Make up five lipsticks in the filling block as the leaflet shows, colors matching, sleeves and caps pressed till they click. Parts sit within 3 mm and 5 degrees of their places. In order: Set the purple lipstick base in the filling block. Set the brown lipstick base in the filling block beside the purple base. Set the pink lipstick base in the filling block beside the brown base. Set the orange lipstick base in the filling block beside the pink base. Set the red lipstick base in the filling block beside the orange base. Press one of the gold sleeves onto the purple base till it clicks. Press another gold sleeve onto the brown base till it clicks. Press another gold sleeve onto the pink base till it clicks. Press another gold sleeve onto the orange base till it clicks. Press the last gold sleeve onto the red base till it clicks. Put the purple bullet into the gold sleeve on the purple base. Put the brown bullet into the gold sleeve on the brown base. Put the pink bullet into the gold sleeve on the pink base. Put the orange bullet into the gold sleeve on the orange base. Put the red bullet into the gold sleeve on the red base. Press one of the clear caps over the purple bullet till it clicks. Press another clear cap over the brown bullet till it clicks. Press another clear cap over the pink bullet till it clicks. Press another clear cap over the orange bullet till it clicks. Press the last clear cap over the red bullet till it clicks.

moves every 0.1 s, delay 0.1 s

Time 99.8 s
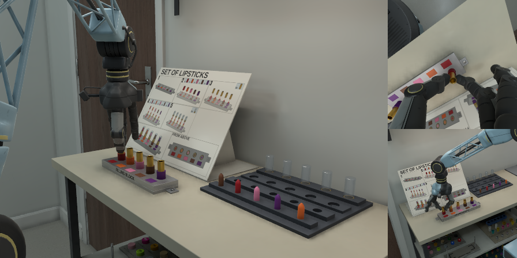C511 R448561504499600507493493599009t500484675i530595676m500516677r470594676e437444394

R500513499
R500513500
Rt500531483i500499500m500452470
hold
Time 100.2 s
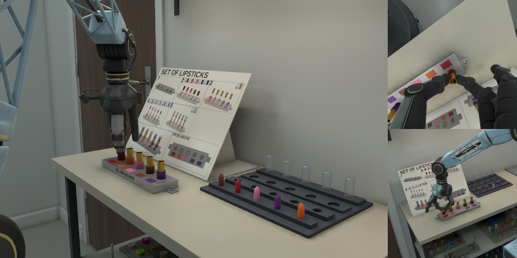C511 R448562504500600508493492599009t500484674i530595676m500516676r470594676e437444395

hold
R500504500t500516493m500473488
R500498500t500499500i500501500m500499500
R499498500m500499500
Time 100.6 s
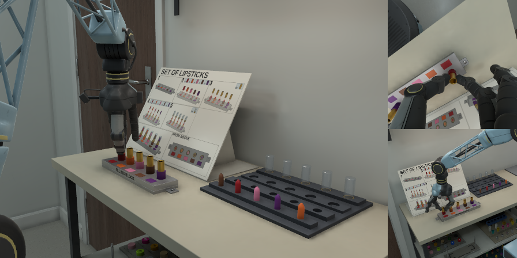C511 R448562504500600508493492599010t500483674i530594676m500516677r470594676e437444395

Rm500499500
R500499500t500500499m500499499
Rm500500499
Rt500497499m500503499
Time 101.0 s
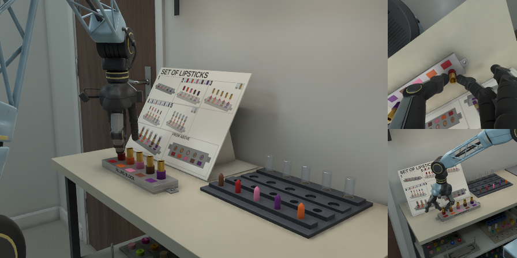C511 R448561504499600507493493599014t500481675i530595676m500518677r470594676e437444394

R500500500t500497500
R500497500t500497500
R500483500t500497501i500512494m500501501r500513494
R503468498500501500500t500497501i500517491m500502501r500519489
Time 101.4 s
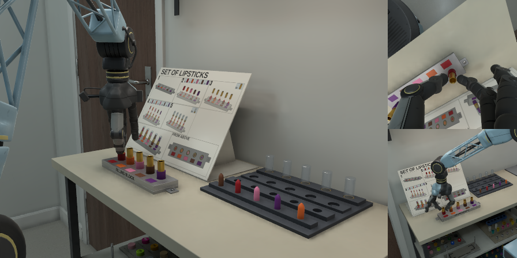C511 R448561504499600507493493600019t500478674i530596676m500521677r470595676e437444394

R515468485500507500500i500520488r500522486
R530478469500513500500t500499501i500520485m500500501r500520485
R540489455500515500500t500501500i500513490m500497499r500512491
R543493449500513500500t500506498i500502498m500489496r500501499
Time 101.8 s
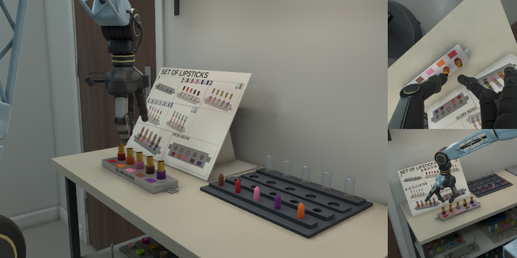C511 R456550496500600507504493600023t500476675i530620661m500522678r470621660e436441386

R542496445499512500500t500500501i500503498m500499500r500502498
R542497443499512500500t500504499i500499501m500494498r500499501
R540498442499512500500t500498501i500504497m500505502r500503497
R541499442499512500500
